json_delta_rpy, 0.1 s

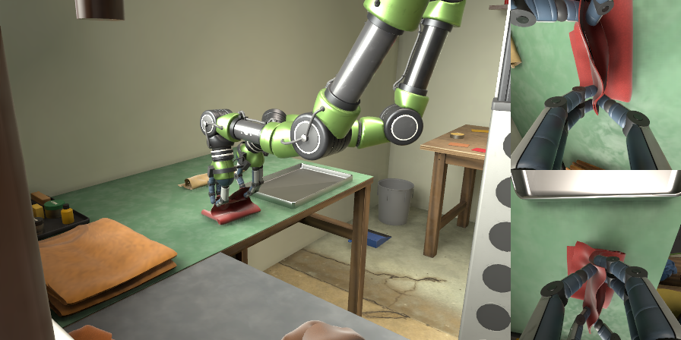R 571 -48 65, 13 -2 -99, -98 12 -13, 0, tips 0 -7 145, 12 6 147, -12 6 148. L 609 55 64, 33 -24 -91, -75 52 -41, 0, tips 0 7 147, 12 -6 148, -12 -6 148. Base. Camera -74 1053 534, 46 -83 -30, -87 -48 -1

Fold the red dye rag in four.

{"right": {"position": {"x": 3.2, "y": -1.1, "z": -5.4}, "rotation": {"roll": 0.0, "pitch": 1.1, "yaw": 0.0}}, "left": {"position": {"x": 3.4, "y": -1.2, "z": -4.7}, "rotation": {"roll": 0.5, "pitch": 0.6, "yaw": 0.0}}}
